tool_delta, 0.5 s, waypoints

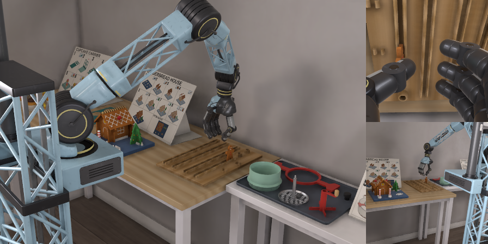R 159 777 1927, -7 100 7, -72 -10 68, 28, tips 0 -27 176, 30 24 178, 0 24 178, -30 24 178. Camera 908, 0 35 94, 100 -1 0

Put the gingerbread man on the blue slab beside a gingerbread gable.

R478460500502500502499t500500500i500500500m500500500r500500500
